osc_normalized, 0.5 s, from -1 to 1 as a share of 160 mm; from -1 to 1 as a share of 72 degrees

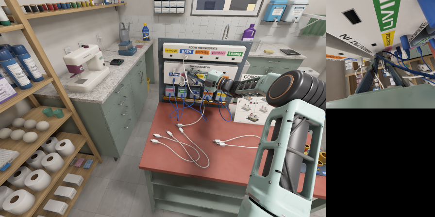R 764 123 287, 52 85 1, 0 1 -100, 16. Base. Camera -1 147 636, 76 13 -64, 17 -99 0

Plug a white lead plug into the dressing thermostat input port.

[-0.054, -0.029, -0.001, 0.001, 0.002, 0.059, 1.00, 0.002, 0.001, 0.000]
